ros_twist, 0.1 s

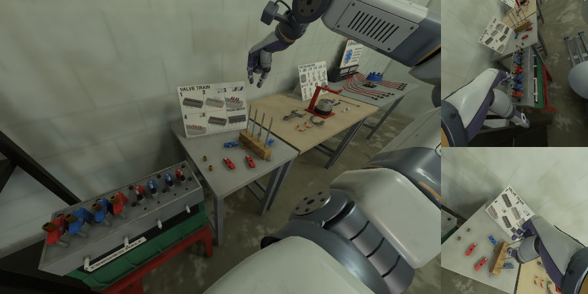R 431 -467 403, 7 -2 -100, 99 -14 8, 10, tips 15 28 124, 15 64 125, 6 44 74, -10 40 66, -21 39 60. L 409 285 320, 1 0 -100, -34 94 -1, 96, tips 15 12 123, 21 -106 124, 4 -106 125, -13 -107 122, -28 -104 102. Base. Head -40 40. Camera 115 -54 550, 59 -49 -65, -64 -77 0

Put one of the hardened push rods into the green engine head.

right_twist: {linear: {x: -0.071, y: -0.158, z: -0.028}, angular: {x: 0.07, y: -0.01, z: -0.02}}
right_gripper: {position: 0.010}
right_thumb: {thumb_x: 0.000, thumb_y: 0.000, thumb_z: 0.000}
right_index: {index_x: 0.000, index_y: 0.000, index_z: 0.000}
right_middle: {middle_x: 0.000, middle_y: 0.000, middle_z: 0.000}
right_ring: {ring_x: 0.000, ring_y: 0.000, ring_z: 0.000}
right_little: {little_x: 0.000, little_y: 0.000, little_z: 0.000}
left_twist: {linear: {x: 0.000, y: 0.000, z: 0.000}, angular: {x: 0.00, y: 0.00, z: 0.00}}
left_gripper: {position: 0.096}
left_thumb: {thumb_x: 0.000, thumb_y: 0.000, thumb_z: 0.000}
left_index: {index_x: 0.000, index_y: 0.000, index_z: 0.000}
left_middle: {middle_x: 0.000, middle_y: 0.000, middle_z: 0.000}
left_ring: {ring_x: 0.000, ring_y: 0.000, ring_z: 0.000}
left_little: {little_x: 0.000, little_y: 0.000, little_z: 0.000}
cmd_vel: {linear: {x: 0.000, y: 0.000}, angular: {z: 0.00}}
head: {pan: 0.00, tilt: 0.00}
